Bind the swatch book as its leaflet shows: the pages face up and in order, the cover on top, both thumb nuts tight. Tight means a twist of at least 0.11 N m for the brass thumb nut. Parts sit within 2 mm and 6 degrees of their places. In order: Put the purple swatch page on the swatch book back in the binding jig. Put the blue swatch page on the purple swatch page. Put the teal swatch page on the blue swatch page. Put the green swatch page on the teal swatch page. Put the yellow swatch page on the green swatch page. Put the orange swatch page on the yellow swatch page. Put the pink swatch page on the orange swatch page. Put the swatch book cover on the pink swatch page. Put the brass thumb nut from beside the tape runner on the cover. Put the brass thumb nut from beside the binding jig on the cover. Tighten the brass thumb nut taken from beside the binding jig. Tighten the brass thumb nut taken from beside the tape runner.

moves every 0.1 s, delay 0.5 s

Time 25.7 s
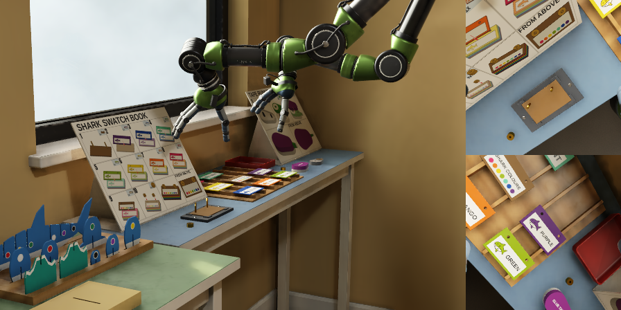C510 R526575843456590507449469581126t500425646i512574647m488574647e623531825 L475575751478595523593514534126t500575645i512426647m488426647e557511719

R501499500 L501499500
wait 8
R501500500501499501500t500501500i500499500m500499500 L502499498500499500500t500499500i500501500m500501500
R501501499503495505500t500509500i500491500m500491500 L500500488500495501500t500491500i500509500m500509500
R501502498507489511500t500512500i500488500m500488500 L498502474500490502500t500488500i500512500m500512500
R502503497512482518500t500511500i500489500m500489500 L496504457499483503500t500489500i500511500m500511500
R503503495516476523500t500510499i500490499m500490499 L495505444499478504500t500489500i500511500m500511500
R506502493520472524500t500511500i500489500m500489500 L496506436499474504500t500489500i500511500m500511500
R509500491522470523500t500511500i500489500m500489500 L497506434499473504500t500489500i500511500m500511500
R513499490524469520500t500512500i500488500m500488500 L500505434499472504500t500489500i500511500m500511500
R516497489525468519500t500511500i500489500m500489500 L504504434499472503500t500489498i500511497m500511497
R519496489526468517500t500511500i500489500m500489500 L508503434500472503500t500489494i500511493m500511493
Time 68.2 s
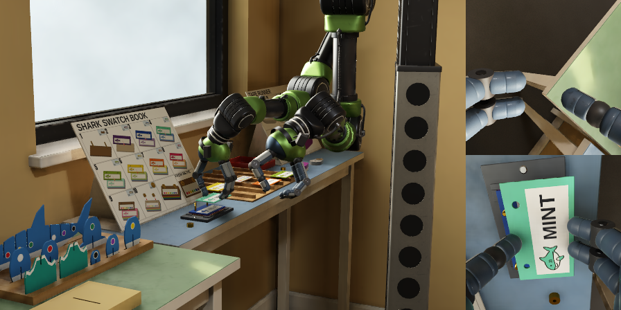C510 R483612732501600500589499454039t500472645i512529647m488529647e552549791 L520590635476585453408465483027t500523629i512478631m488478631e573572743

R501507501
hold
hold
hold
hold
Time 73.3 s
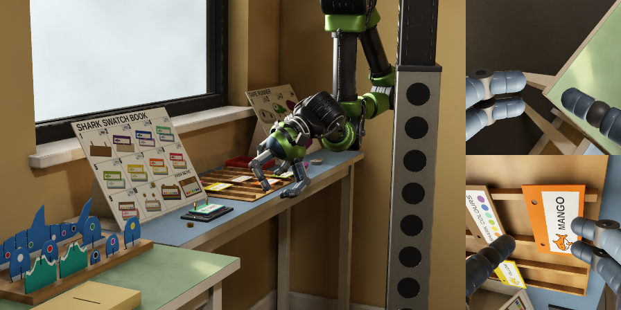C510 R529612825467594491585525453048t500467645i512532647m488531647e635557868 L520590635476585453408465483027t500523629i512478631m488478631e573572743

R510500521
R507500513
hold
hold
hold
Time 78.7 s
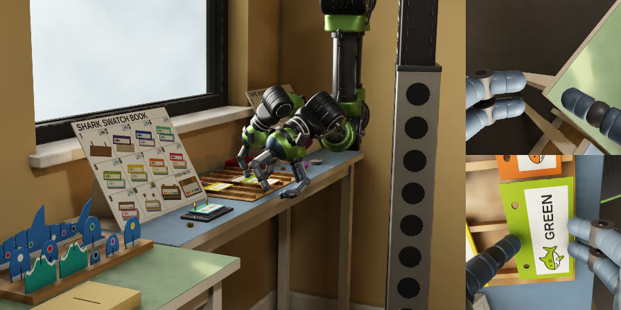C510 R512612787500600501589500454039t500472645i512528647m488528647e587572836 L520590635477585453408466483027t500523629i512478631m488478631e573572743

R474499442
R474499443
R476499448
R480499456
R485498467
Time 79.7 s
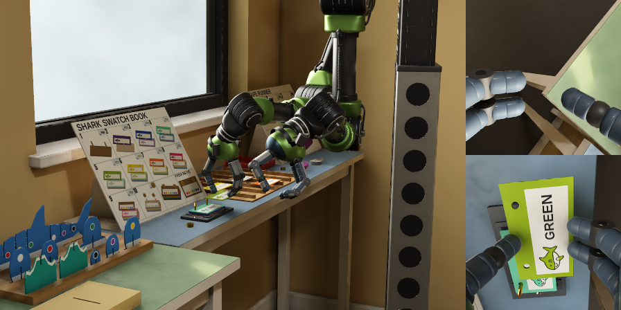C510 R489612737500600501588500453039t500472645i512528647m488528647e557554796 L520591634477585453408466483027t500523629i512478631m488478631e573572743

hold
hold
hold
hold
R501498501
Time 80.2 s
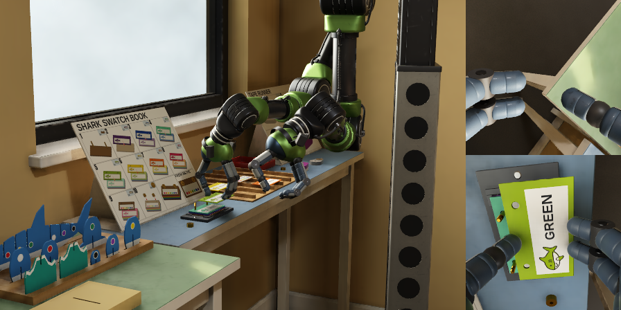C510 R486612732500600500588500453039t500472645i512528647m488528647e555551793 L520590635477585453408466483027t500523629i512478631m488478631e573572743

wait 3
R494500500
R487500499500499499500
R484501498
R486503499
R491505499499500499500
R496507500
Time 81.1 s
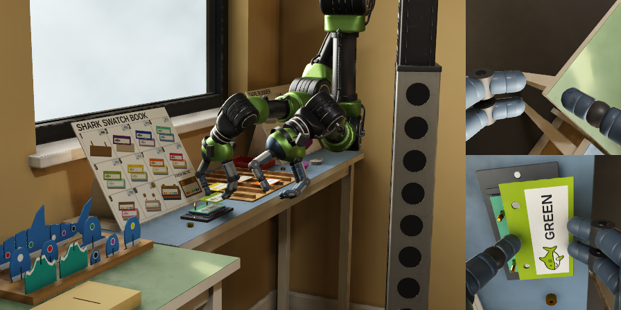C510 R486612732500600500588500453039t500472645i512528647m488528647e555551792 L520590635477585453408465483027t500523629i512478631m488478631e573572743

R500508501
R501509501
R501506501
R501503501
hold
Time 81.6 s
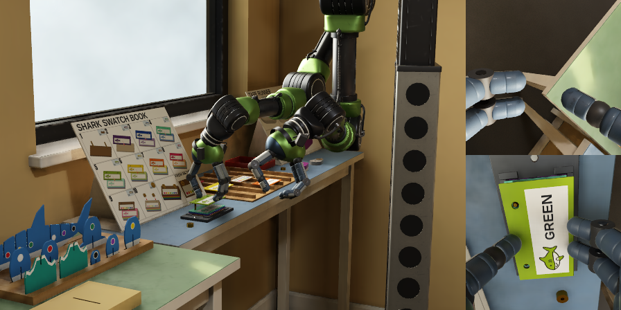C510 R480614731502600499589498454039t500472645i512528647m488528647e550547790 L519591635477585453408466483027t500523629i512478631m488478631e573572743

hold
hold
R501503501
R501506501
R501505500
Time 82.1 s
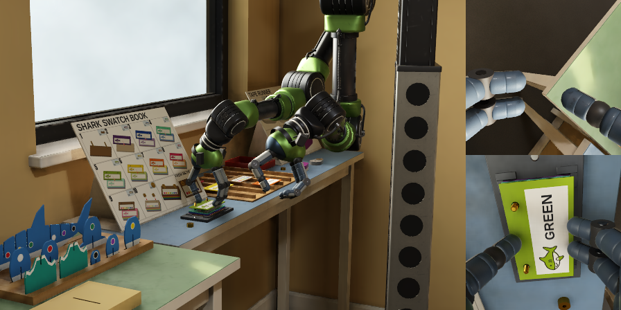C510 R480616732502600499589498454039t500472645i512528647m488528647e550546790 L520591635477585453408466483027t500523629i512478631m488478631e573572743

R501502500
hold
hold
R501499501
hold
hold
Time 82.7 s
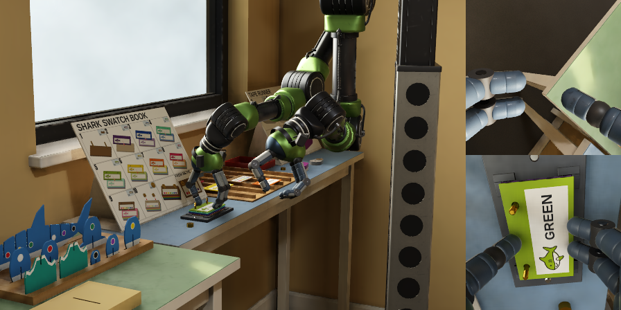C510 R480618731502600499589498454039t500472645i512528647m488528647e549546789 L520590635477585453408466483027t500523629i512478631m488478631e573572743

Rt500508498i500493498m500493498
Rt500503499i500497499m500497499
Rt500497500i500502500m500502500
Rt500495500i500503500m500503500
Ri500504500m500504500
Rt500496501
Ri500501500m500501500
hold
Rt500501500
R501498501
R501491501
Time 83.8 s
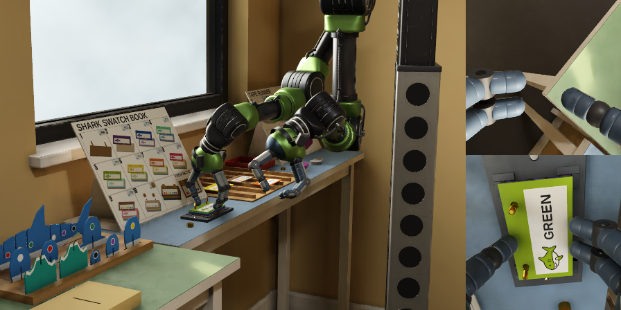C510 R480618732502600499589498454046t500468645i512531647m488531647e549546789 L520590635477585453408465483027t500523629i512478631m488478631e573572743

R501481501
R502475509498500503500
R505476523494500508500
R507481537490500512500
R510488551488500515500
R511494559488500516500
R512499564489500518500
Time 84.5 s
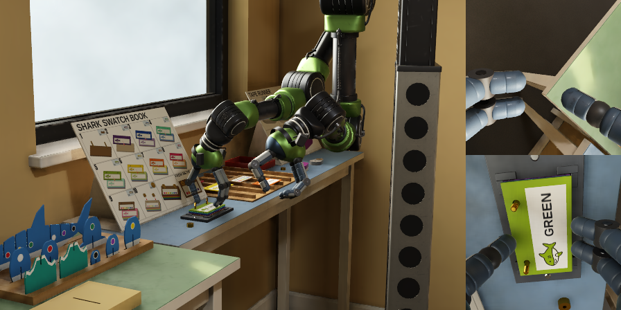C510 R480614732502600499589498454047t500468646i512532647m488532647e551548791 L520591635477585453408466483027t500523629i512478631m488478631e573572743

R511500564491500517500
R511500564495501513500
R510499563501501506500
R509499563507501497500
R508500562511501489500
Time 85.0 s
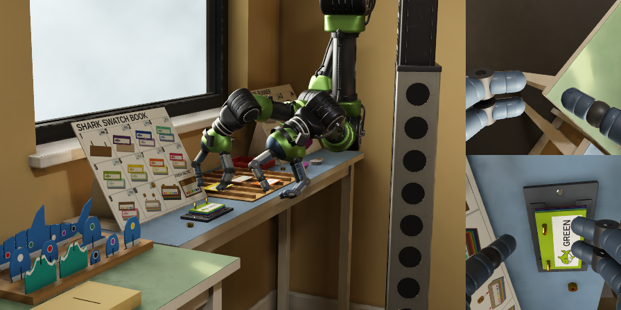C510 R483608750482597484588509453047t500468646i512532647m488532647e569567817 L520590635476585453408465483027t500523629i512478631m488478631e573572743

R507502560512500484500
R505504555512500483500
R502507545511500482500
R500510532509500483500
R498510518506500488500
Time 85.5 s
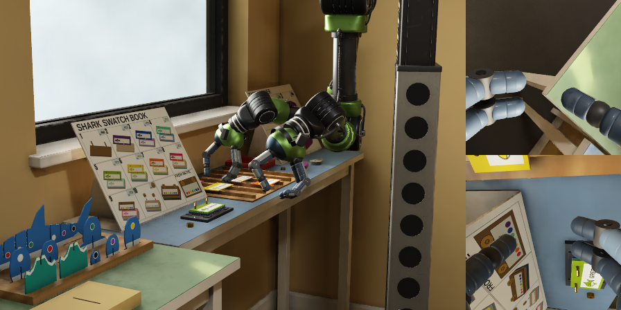C510 R487608778472594483586517453047t500468646i512532647m488532647e584572834 L520590635476585453408465483027t500523629i512478631m488478631e573572743

R499508508
R500504503
hold
hold
hold
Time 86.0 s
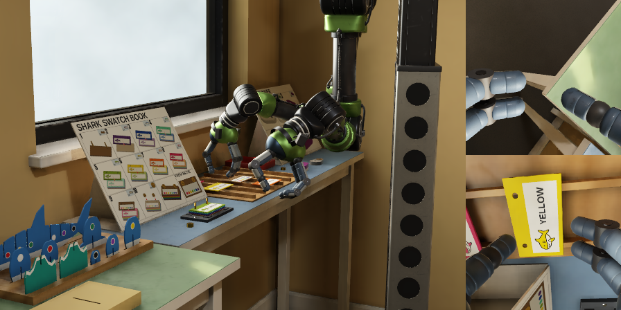C510 R488611799497600498589501454047t500468646i512532647m488532647e579572833 L520590635476585453408465483027t500523629i512478631m488478631e573572743

R498505496
R496511493500500501500
R495516492
R497517494
R499512497
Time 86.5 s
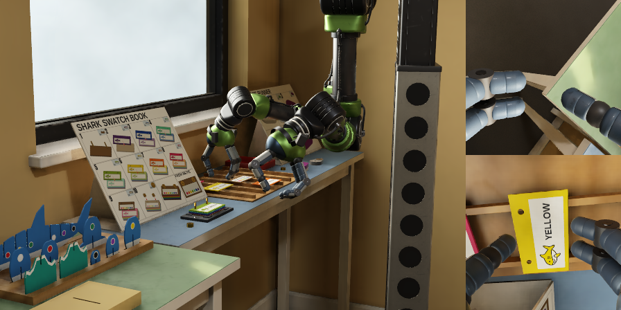C510 R488613800500600500589500454047t500468646i512532647m488532647e578571833 L520590635477585453408465483027t500523629i512478631m488478631e573572743

hold
hold
hold
hold
Rt500509500i500492500m500492500
